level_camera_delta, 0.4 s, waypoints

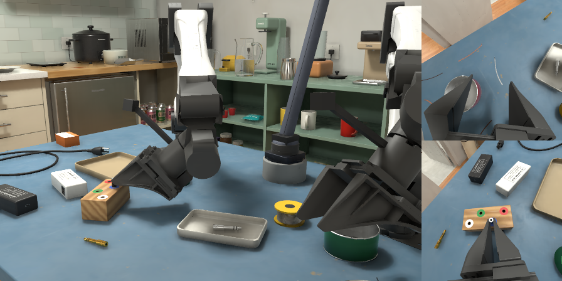R -180 271 755, -74 67 6, 8 0 100, 8. L 129 223 480, -62 73 -28, -12 27 96, 75. Camera 1108, 0 25 97, 100 1 0

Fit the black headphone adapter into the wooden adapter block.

R500499500500501500514 L500500500
